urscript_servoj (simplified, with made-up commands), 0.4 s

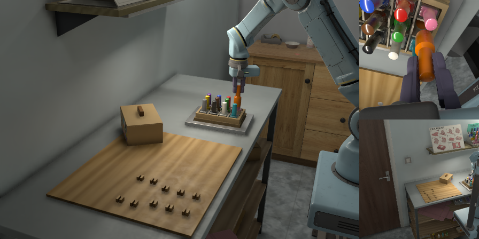R joints 12 33 -23 102 1 57 0, 506 -238 138, 0 0 -100, -85 -53 0, 16. Torso joints 536. Base. Camera 186 1133 634, 34 -85 -41, -93 -37 2
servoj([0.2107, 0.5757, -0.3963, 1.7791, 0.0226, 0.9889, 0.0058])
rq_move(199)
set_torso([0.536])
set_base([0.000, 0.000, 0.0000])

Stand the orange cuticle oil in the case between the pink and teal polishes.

servoj([0.2114, 0.5835, -0.3925, 1.7856, 0.0322, 0.9704, 0.0099])
rq_move(253)
